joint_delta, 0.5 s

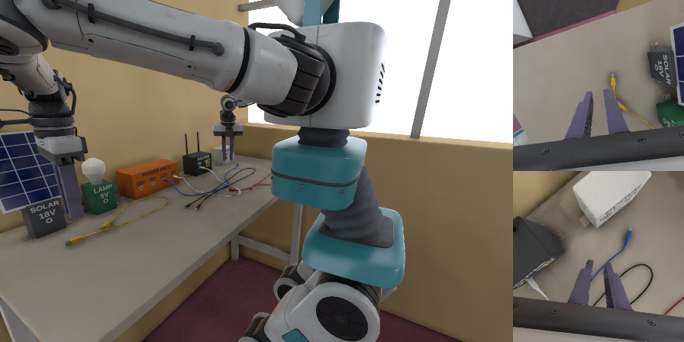R joints 99 44 -114 85 -93 72 89, 555 -311 67, 13 -14 -98, -73 -68 0, 21. L joints 111 57 -122 91 -78 75 110, 491 365 104, 0 0 -100, 99 -16 0, 21. Torso joints 298. Base. Camera -94 585 352, 46 -84 -30, -87 -48 2

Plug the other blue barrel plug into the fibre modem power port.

R481568498463503490476500 L500500500500500500500500 B500500500
